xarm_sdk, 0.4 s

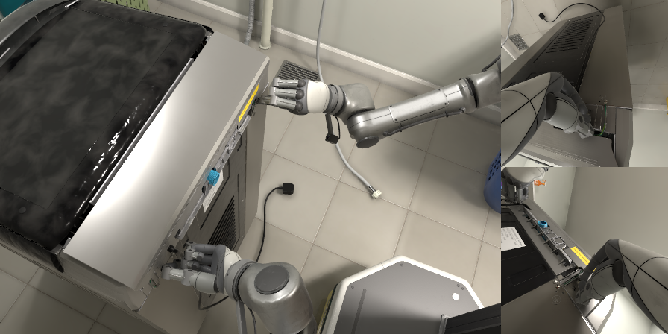R 622 -223 -6, 97 23 -10, -3 52 85, 0, tips 18 42 123, 20 57 124, 7 47 77, -11 44 68. L 642 165 -9, 97 23 -10, -4 52 85, 0, tips 18 -42 123, 19 -59 124, 7 -47 76, -11 -44 68. Base. Camera 453 276 718, 16 -42 -89, -93 -38 2
right.set_servo_cartesian([622.2, -222.9, -5.7, 97.0, 30.7, 106.8])
right.set_gripper_position(0)
right.move_thumb(18.2, 41.8, 122.5)
right.move_index(20.0, 57.2, 123.5)
right.move_middle(6.8, 47.4, 76.6)
right.move_ring(-11.1, 44.3, 68.3)
left.set_servo_cartesian([642.0, 165.0, -9.2, 96.6, 30.9, 107.0])
left.set_gripper_position(0)
left.move_thumb(18.1, -41.7, 123.4)
left.move_index(19.2, -58.7, 123.8)
left.move_middle(7.2, -47.1, 75.9)
left.move_ring(-10.9, -43.7, 67.9)
base.move(0.0, 0.0, 0.0)

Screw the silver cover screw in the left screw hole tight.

right.set_servo_cartesian([612.3, -219.7, -7.5, 101.1, 39.2, 109.2])
right.set_gripper_position(9)
right.move_thumb(17.0, 35.6, 122.6)
right.move_index(19.1, 64.0, 123.4)
right.move_middle(6.8, 47.4, 76.5)
right.move_ring(-11.0, 44.4, 68.3)
left.set_servo_cartesian([631.7, 165.6, -10.0, 100.7, 39.1, 109.4])
left.set_gripper_position(27)
left.move_thumb(17.0, -35.1, 122.2)
left.move_index(18.3, -66.5, 123.7)
left.move_middle(7.2, -47.1, 78.0)
left.move_ring(-10.9, -43.7, 69.9)
base.move(-0.1, 0.0, 0.0)
